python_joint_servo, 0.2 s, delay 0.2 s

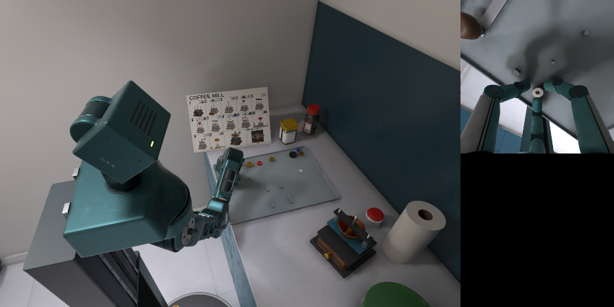R joints -57 29 92 29 -92 140, 296 437 22, -1 0 -100, 28 -96 0, 28, tips 0 -22 152, 19 11 153, -19 11 152. Torso joints 698. Base. Camera 169 -387 991, 13 72 -68, 98 -21 -4
arm.servo_j([-0.999, 0.504, 1.600, 0.507, -1.599, 2.442])
arm.gripper.move(0.028)
arm.move_thumb(0.000, -0.022, 0.152)
arm.move_index(0.019, 0.011, 0.153)
arm.move_middle(-0.019, 0.011, 0.152)
torso.move(0.698)
base.move(0.000, 0.000, 0.000)

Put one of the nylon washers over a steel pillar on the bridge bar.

arm.servo_j([-0.999, 0.502, 1.603, 0.507, -1.599, 2.442])
arm.gripper.move(0.018)
arm.move_thumb(0.000, -0.017, 0.152)
arm.move_index(0.014, 0.008, 0.153)
arm.move_middle(-0.015, 0.009, 0.152)
base.move(0.000, 0.000, -0.001)
